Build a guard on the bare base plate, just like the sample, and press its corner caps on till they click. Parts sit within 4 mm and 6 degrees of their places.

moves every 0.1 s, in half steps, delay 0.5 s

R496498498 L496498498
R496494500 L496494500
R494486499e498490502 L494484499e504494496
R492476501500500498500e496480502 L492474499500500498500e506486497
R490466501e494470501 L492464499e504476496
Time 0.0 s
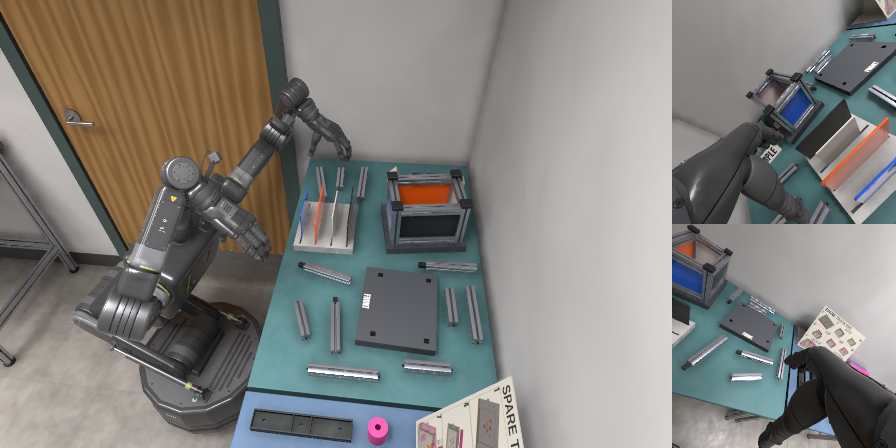C545 R441688423500600500595500468096t515488623i521606624m504606625r487607622l472604602e388686374 L488707533500600500405500532096t515512623i521394624m504394625r487393622l472396602e439718584

R492460499e496464502 L494458499500500498500e500468498
R494454499e496458504 L496452500e496458498
R496446500500500498500e497454508 L496446500e496452496
R496444500e499456510 L496442500e499450492
R498450498e499458508 L496448498e497454494
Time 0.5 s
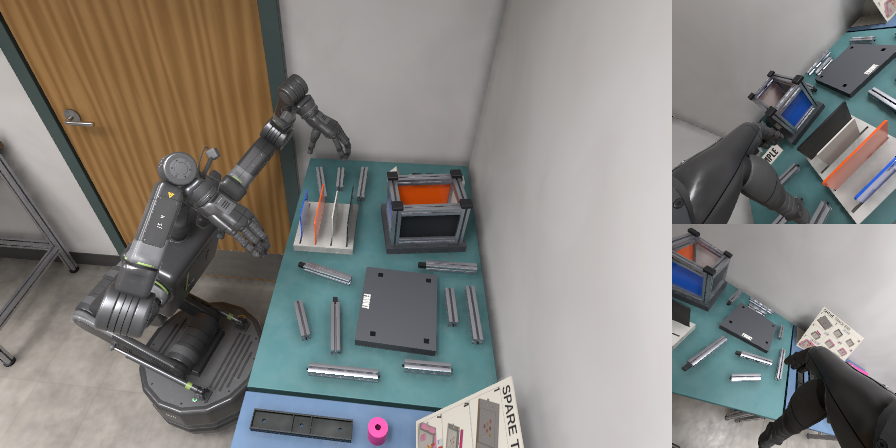C545 R440683423501600500595499468096t515488623i521606624m504606625r487607622l472604602e387682375 L487703533500600500405500532096t515512623i521394624m504394625r487393622l472396602e440715584

R498454498e499460508 L498452498e494454497
R498456498e495460506 L498456500e490458501
R496456500e495460506 L498454500e492458499
R496456498e495460506 L496456498e492458499
R498456498e495460506 L498456496e492458499
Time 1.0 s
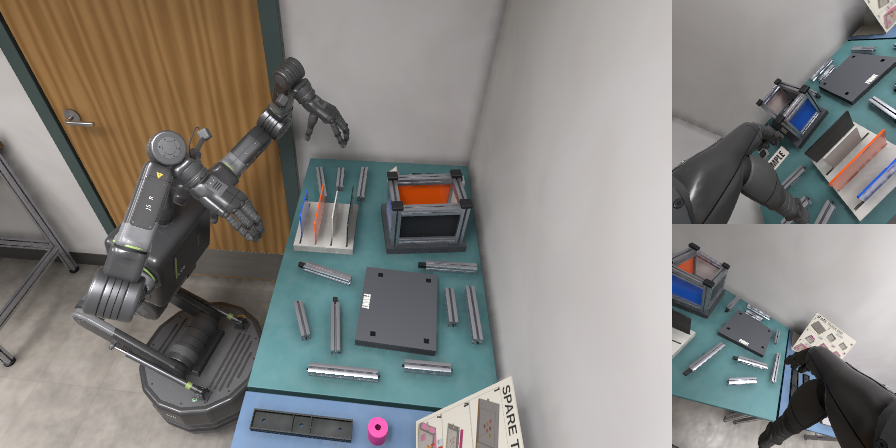C545 R439670423501600500595499468096t515488623i521606624m504606625r487607622l472604602e386671377 L486689534501600500405501532096t515512623i521394624m504394625r487393622l472396602e439703582

R498456498e495460508 L498454498e492456497
R498460498e497462506 L498458498e492460499
R498458498e497462506 L498458498e494460497
R498458498e497460506 L498456498e494458499
R498454498500500500500e497458508 L498452498e494454497
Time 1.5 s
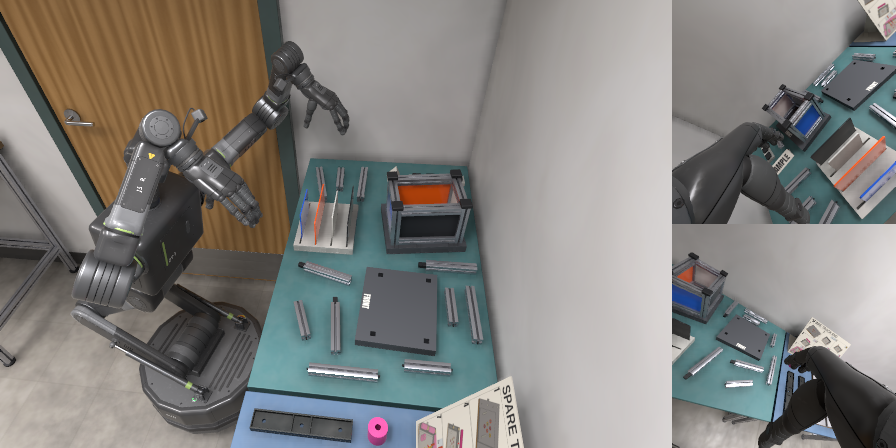C545 R439659423501600500595499468096t515488623i521606624m504606625r487607622l472604602e385661378 L486679534501600500405501532096t515512623i521394624m504394625r487393622l472396602e437691582

R498456498e497460506 L498454498e492456499
R498454498e497460508 L498454498e494458497
R498458498e497462506 L498456500e496460498
R498456498e497460506 L498456498e496460496
R500454498500500500500e497458506 L498454498e496458496
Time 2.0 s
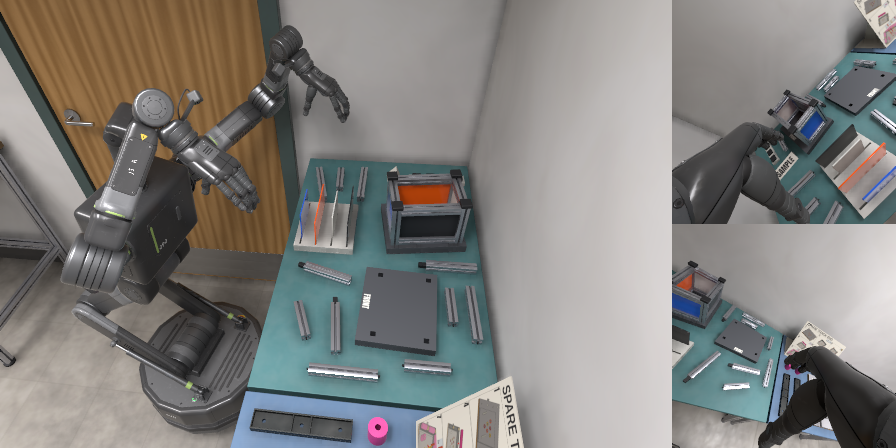C545 R440648423501600500595499468096t515488623i521606624m504606625r487607622l472604602e384651380 L486668533501600500405501532096t515512623i521394624m504394625r487393622l472396602e435680581

R498456498e497458506 L498454498e496456496
R498458498e497460506 L498456498e496458496
R498458498e497462506 L500458498e499462494
R500458498e499462506 L500458498500500500500e501462494
R500458498e500462504 L498458498e501460494
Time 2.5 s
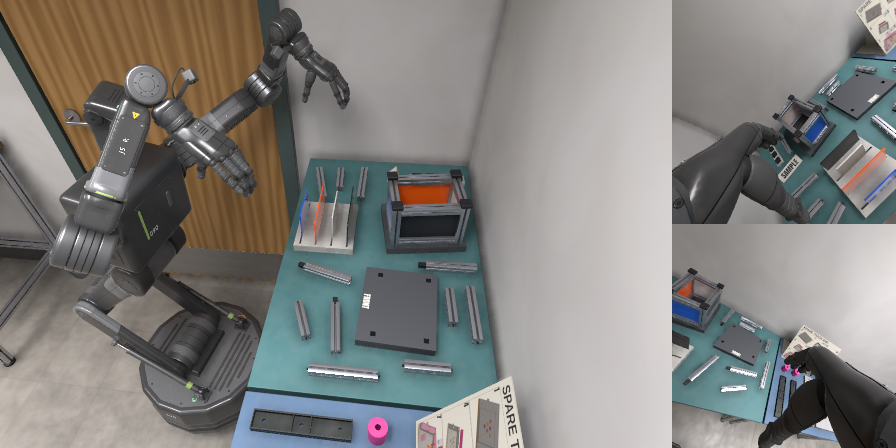C545 R440637423501600500595499468096t515488623i521606624m504606625r487607622l472604602e383640381 L487657533501600500405501532096t515512623i521394624m504394625r487393622l472396602e434669580

R498458496e500460504 L498456496e501460494
R498458496e500460504 L498456498e503462492
R498458498500500500500e500460504 L498458498e503464492
R498460498e500460502 L498460498e503466494
R498468498e500464498 L498466498e502468496
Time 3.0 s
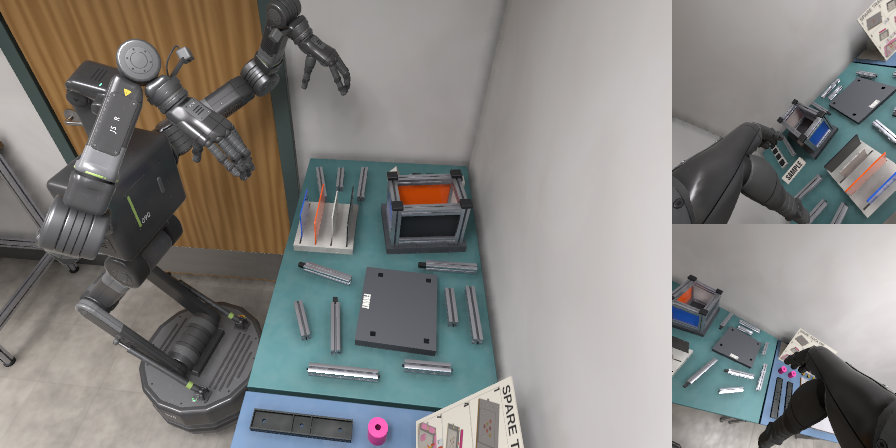C545 R441627423501600500595499468096t515488623i521606624m504606625r487607622l472604602e383630383 L487646533500600500405500532096t515512623i521394624m504394625r487393622l472396602e434659579

R498474498e500470496 L498474498e504476496
R498484498e500482498 L498482498e507488495
Le507498493
L496496498500500502500
hold
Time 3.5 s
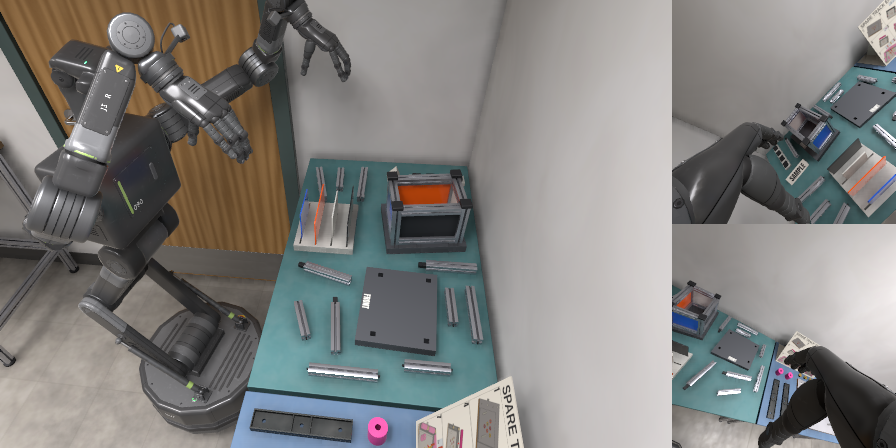C545 R441617423500600500595499468096t515488623i521606624m504606625r487607622l472604602e382621383 L487636533500600500405500532096t515512623i521394624m504394625r487393622l472396602e435650577

hold
hold
R496496498
hold
Li501500500r500508501l500501501
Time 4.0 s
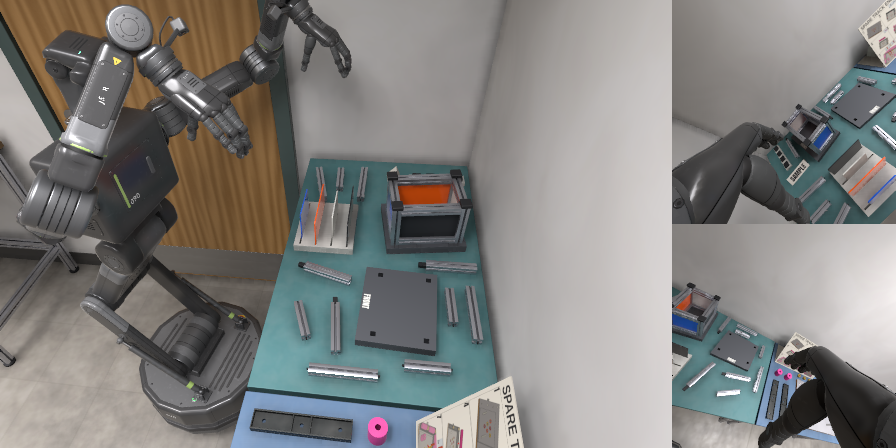C545 R441616423500600500595499468096t515488623i521606624m504606625r487607622l472604602e382619382 L488635533499600500405500532096t515512623i521394624m504394625r487393622l472396602e436649576

Li502500500m501500500r500538496l502520507
Li502500500m502500500r502563471l505552498
Lr502554450l507562471
Lr502526451l505541452
Lr501505473l502513464
Ll500501485
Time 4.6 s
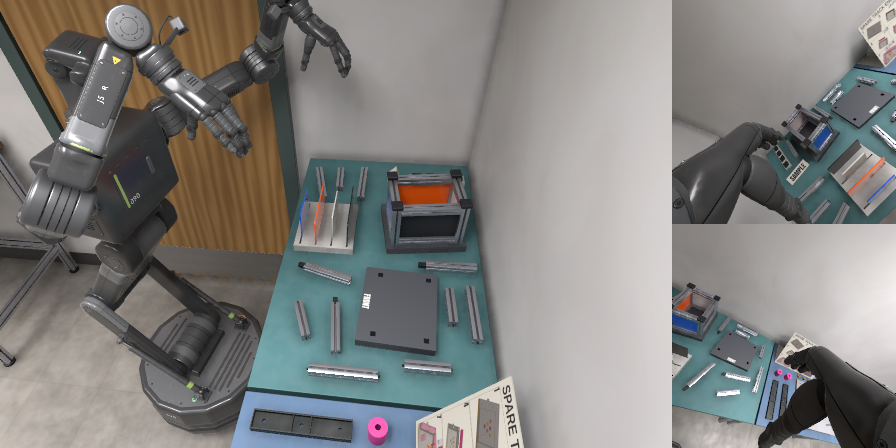C545 R441615423500600500595499468096t515488623i521606624m504606625r487607622l472604602e382618382 L488635533499600500405500532096t515512623i522395624m504394625r487419621l473408608e436649576

Lr501500498l501500498
Lr500500498l501500498
Ri501500500r500492501l500499501 Ll501500498
Ri502500500m501500500r500462496l502480507 Lr500500499
Rm502500500r502437471l505448498 Ll500500498
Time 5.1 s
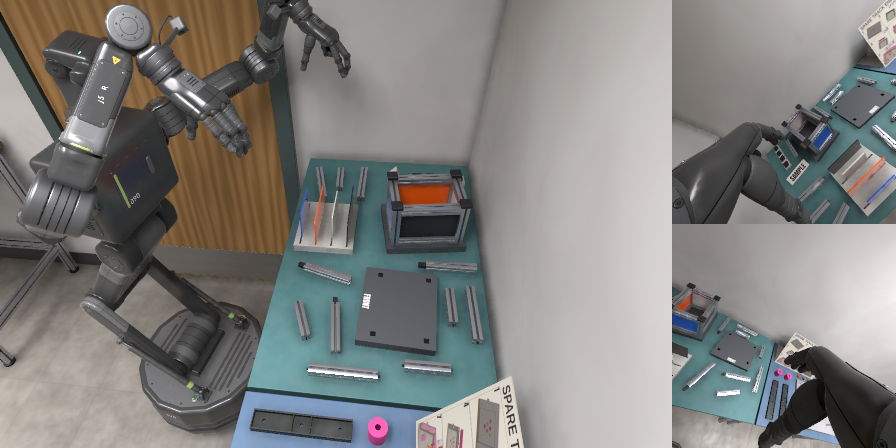C545 R441615423500600500595499468096t515488623i521606624m504606625r487607622l472604602e382618382 L488635533500600500405500532096t515512623i523394624m506394625r490460567l479462563e436649576

Rm502500500r502447450l507438471
Ri501500500r502474451l505459452
Rr501495473l502486462 Ll500499499
Rl500500482
hold
Rr500500499 L495506484500506498500
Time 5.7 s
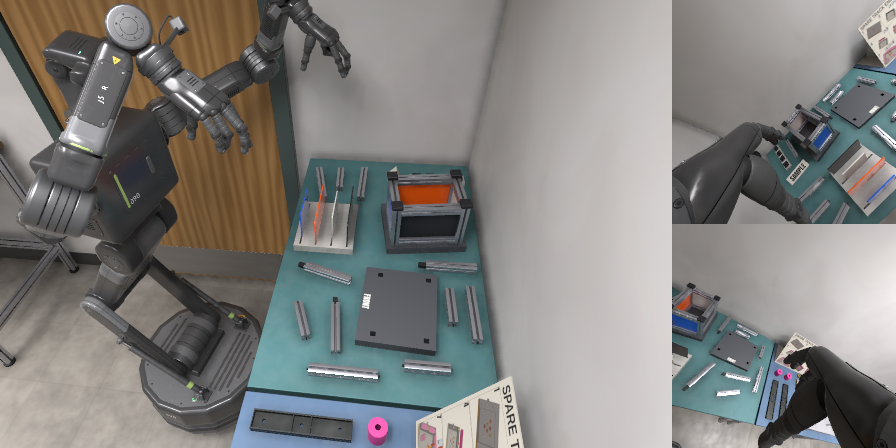C545 R441615423500600500595499468096t515488623i523606624m506606625r489545594l477552600e382618382 L488635533500600500405500532096t515512623i523394624m506394625r490460566l479462561e436649576

L492520459500518498500e495504510
Rr500501499 L490540431502534500500e493502511
L486554406502544500500e504512498
L485562392500552500500e518530483
L484566384498556500500e527534470
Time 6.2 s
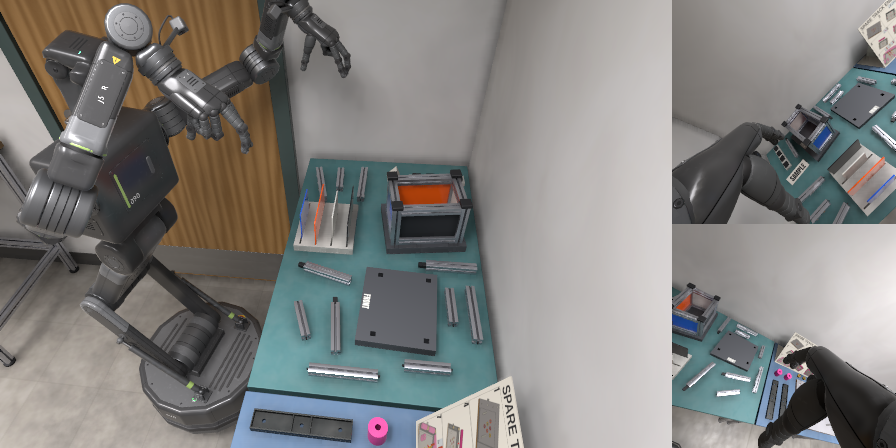C545 R441615423500600500595499468096t515488623i524605624m506606625r490540567l478539560e382618383 L487636531500600500406500535096t515512623i523394624m506394625r490460566l479461560e436649576

L484566384498560500500
L484568384500564500500
L484568384500566500500
L484568382500566500500
L484568384500564500500
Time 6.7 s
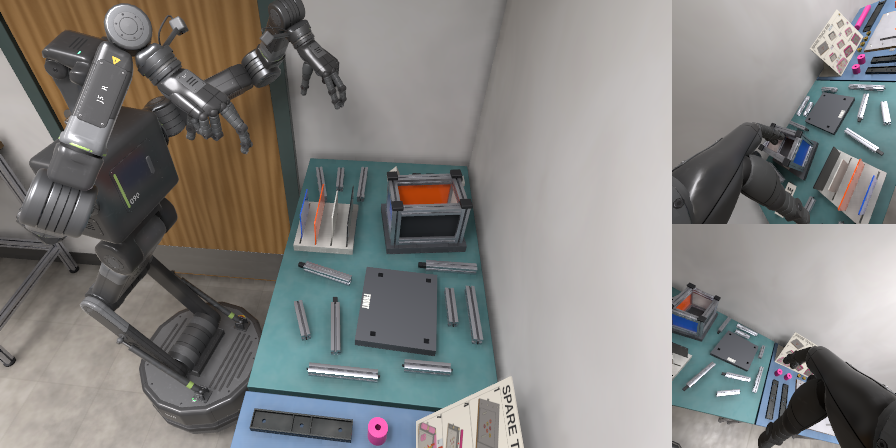C545 R441615423500600500595499468096t515488623i524605624m506606625r490540566l478539560e382618382 L485651506500600501429500570096t515512623i523394624m506394625r490460566l479461560e438654574

L484568384498564500500
L484568386498564500500
L484566386500562500500e519520401
L484568386500560500500
L484566386500556500500
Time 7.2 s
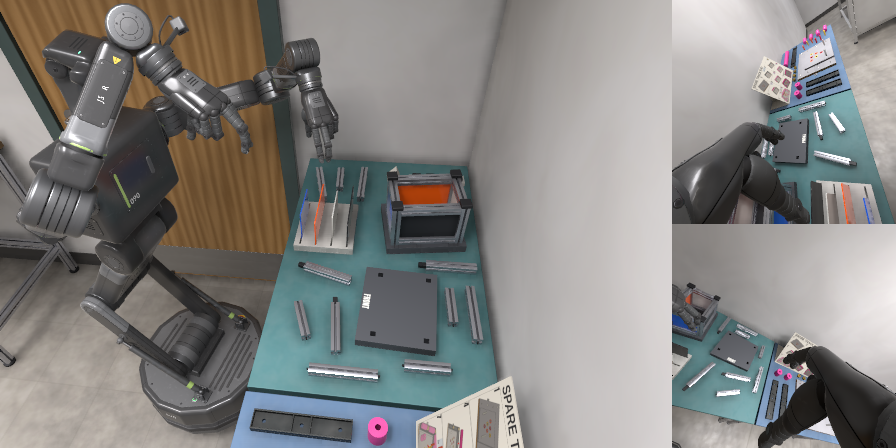C545 R441615423500600500595499468096t515488623i524605624m506606625r490540566l478539560e382618382 L482667480500600501473499596096t515512623i523394624m506394625r490460566l479461560e447663558

L485562394498550500500
L486554408498544498500
L489538437498532498500
L492516471
L498500496
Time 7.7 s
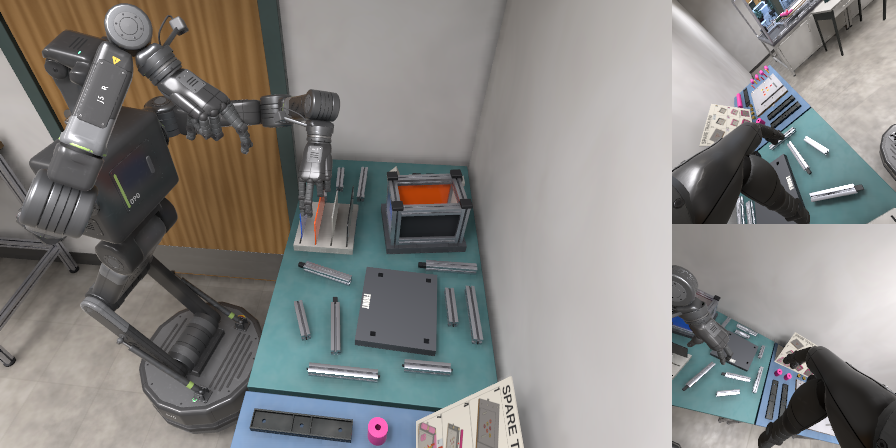C545 R441615422500600500595499468096t515488623i524605624m506606625r490540566l478539560e382618382 L479685451500600501527499596096t515512623i523394624m506394625r490460566l479461560e451669531

hold
R498498504500500502500
R498498502
hold
hold
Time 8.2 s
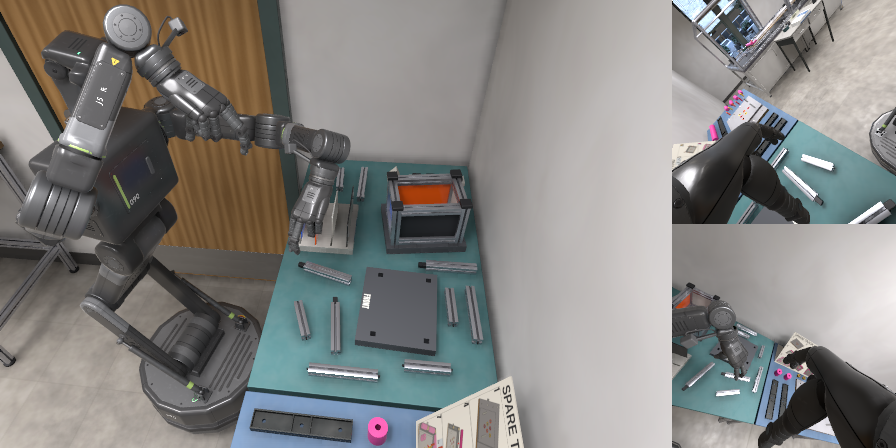C545 R441615422501600500595499468096t515488623i524605624m506606625r490540566l478539560e382618382 L477694437500600500548500588096t515512623i523394624m506394625r490460566l479461560e449670515

hold
L496496504
hold
hold
L498496502
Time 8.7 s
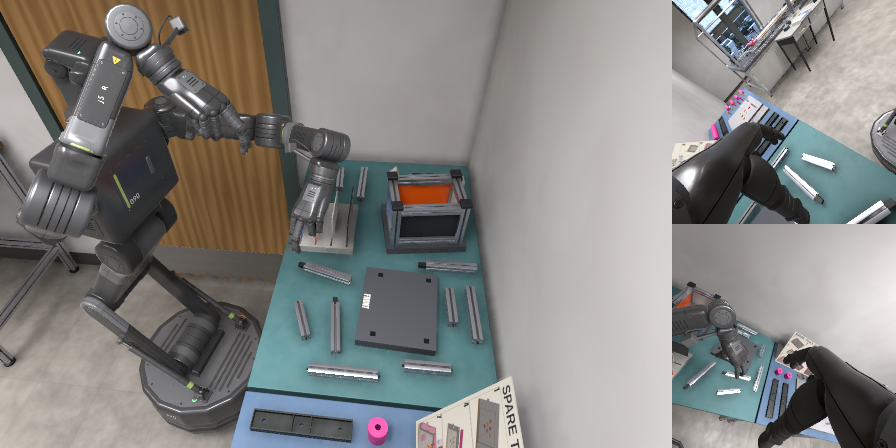C545 R441615422500600500595500468096t515488623i524605624m506606625r490540566l478539560e382618383 L477693437500600500548500588096t515512623i523394624m506394625r490460566l479461560e449670515

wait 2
B502501501
B508503505
B516507511
R506500503500500500500 B525511517
B533515522
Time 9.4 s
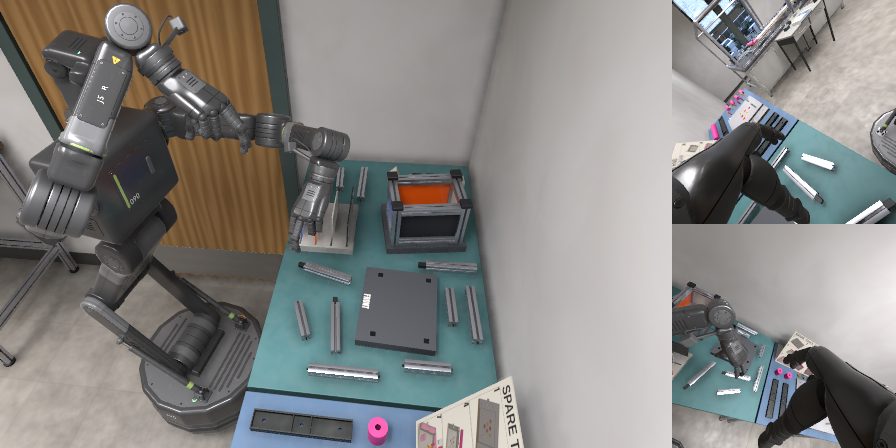C545 R441615422500600500595500468096t515488623i524605624m506606625r490540566l478539560e382618383 L477693437500600500548500588096t515512623i523394624m506394625r490460566l479461560e449670516

B540519527
B546522532
B552524535
B555526537
B557527539
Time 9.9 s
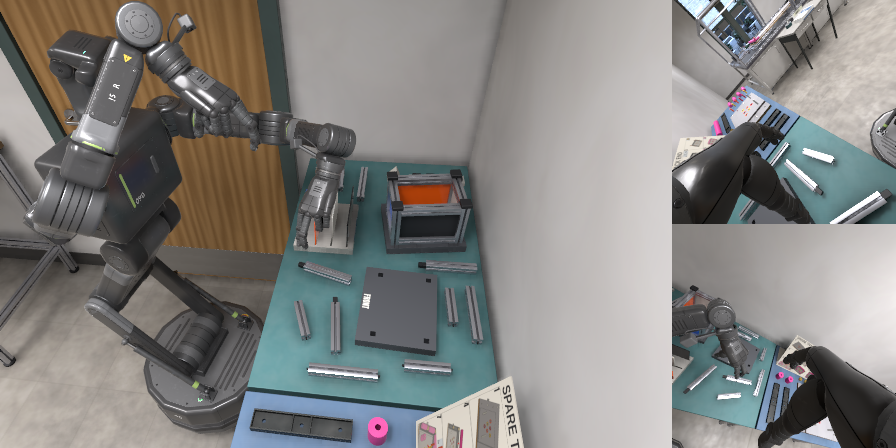C545 R453615427500600500596500472096t515488623i524605624m506606625r490540566l478539560e397618385 L488693444501600500544499590096t515512623i523394624m506394625r490460566l479461560e458670521

B559528541
B559528541
B558528539
B555526537
B551524535
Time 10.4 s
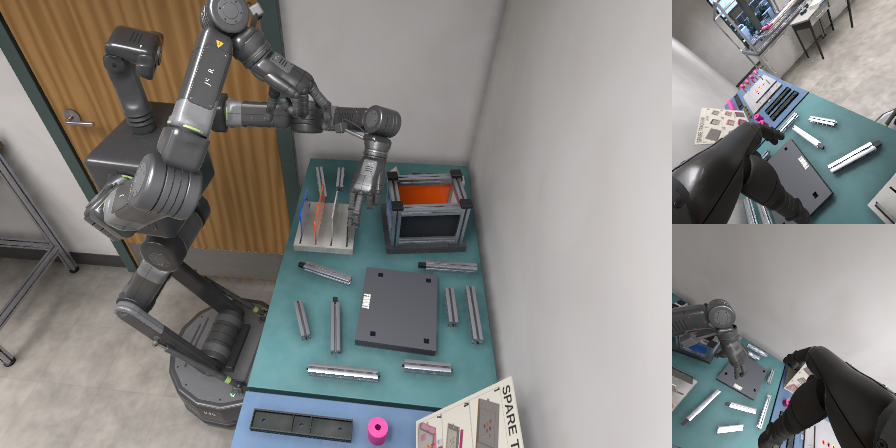C545 R489615445500600500599500484096t515488623i524605624m506606625r490540566l478539560e438618396 L521693466500600500532500595096t515512623i523394624m506394625r490460566l479461560e481670538

B545521531
B539518527
B532514522
B525511517
B516507511
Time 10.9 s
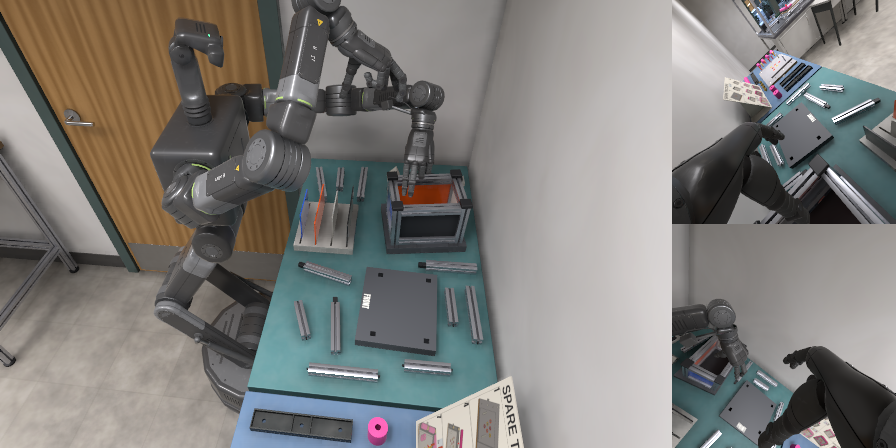C545 R522616468500600500600500497096t515488623i524605624m506606625r490540566l478539560e480618414 L551693492500600500520500598096t515512623i523394624m506394625r490460566l479461560e503670562

B507503504
hold
hold
hold
hold
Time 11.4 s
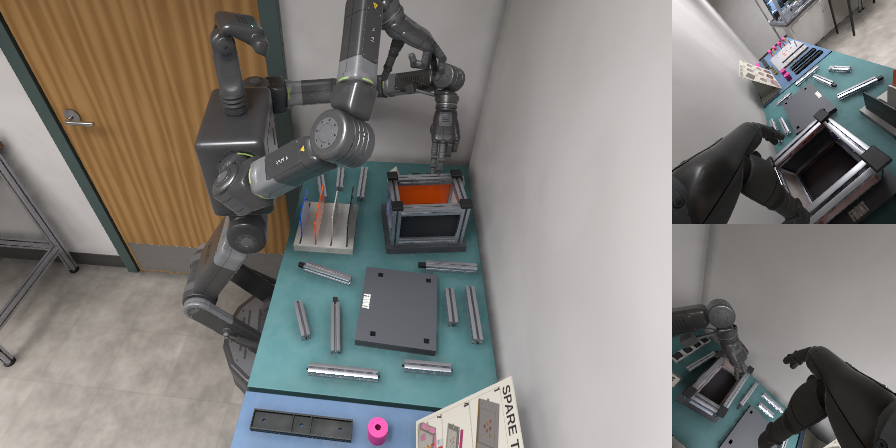C545 R541615485500600500600500505096t515488623i524605624m506606625r490540566l478539560e501618426 L568693512500600500512500599096t515512623i523394624m506394625r490460566l479461560e514670575

hold
hold
hold
hold
hold
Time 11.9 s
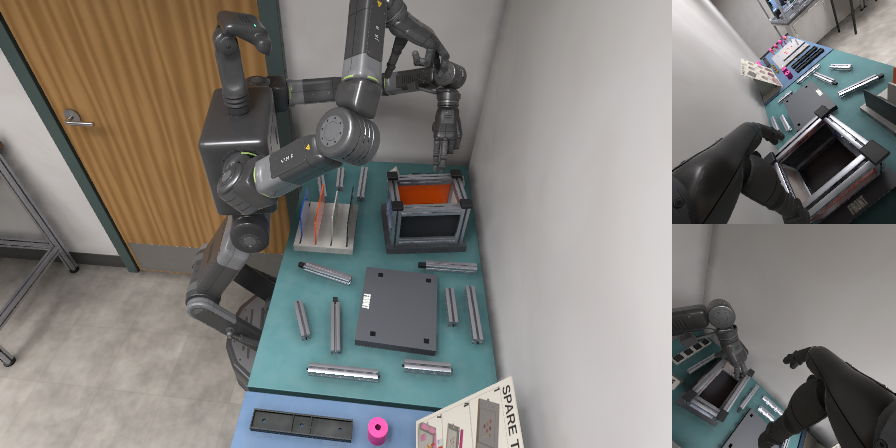C545 R541615484500600500600500505096t515488623i524605624m506606625r490540566l478539560e502618426 L569693512500600500512500599096t515512623i523394624m506394625r490460566l479461560e514670574

hold
R521508486t500505501i500492501m500495500e495502484
R543524468502500500500t500510501i500486501m500489500e489506463
R543550442504502500500t500511501i500486500m500488500e494530435
R529572426506502501500t500513500i500489500m500488500e499556416
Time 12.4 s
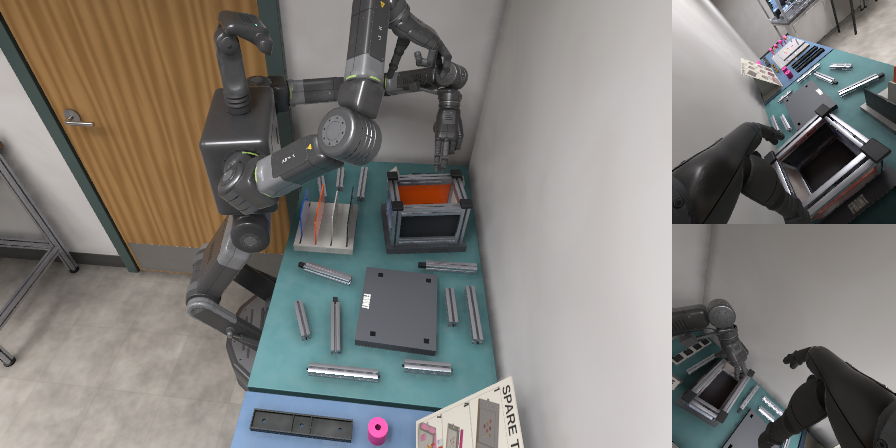C545 R541615485500600500600500505096t515488623i524605624m506606625r490540566l478539560e502618426 L569693512500600500512500599096t515512623i523394624m506394625r490460566l479461560e514670575

R509592416506502501500t500512500i500489500m500488500e495574401
R495600417506500501500t500512500i500494500m500488500
R481600422506500501500t500506500i500495500m500495500
R474600427506500501500t500505500m500496500
R468602429506502501500t500508500i500495500m500496500r500500499l501501499
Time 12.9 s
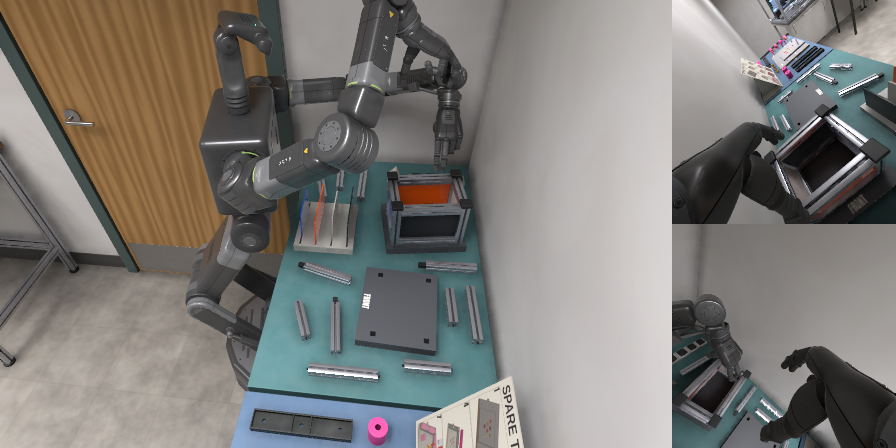C545 R549625475500600502600500505076t515500624i524589625m506593625r490540566l478539560e501623415 L569693512500600500512500599096t515512623i523394624m506394625r490460566l479461560e514670575

R466604431506502501500t500501500i500499500m500498500r500500499
R462604432506502501500t500506500i500497500m500496500e417566418
R460602434506502501500t500497500i500502500m500501500r500500501e406562425
R457600436508502501500t500498500m500501500
R455600438508500501500i500502500
